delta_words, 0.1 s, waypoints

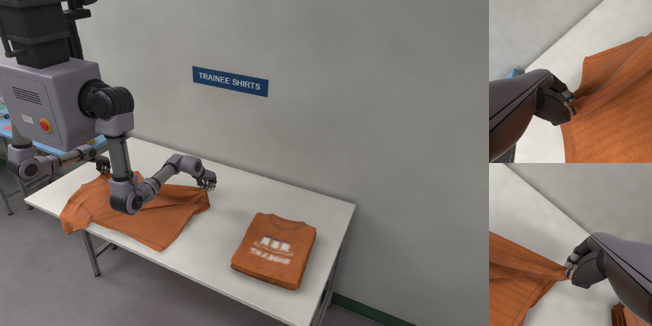R -172 982 1326, 0 100 0, 46 0 89, 0, tips 14 45 121, 21 58 125, 5 59 125, -11 53 122, -30 54 109. L -727 1055 1542, -2 100 -5, -46 -5 -89, 1, tips 16 -44 122, 22 -60 126, 5 -59 125, -11 -53 122, -30 -54 110. Base. Camera 1900, 1 53 85, 100 -2 0

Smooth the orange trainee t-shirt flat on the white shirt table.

R right 0 tipaway 0t505521489i499486495m500492496r500501500l500501500 L right 0 open 3t499509502i500500499m500499500r499493500l499493500 B500500500
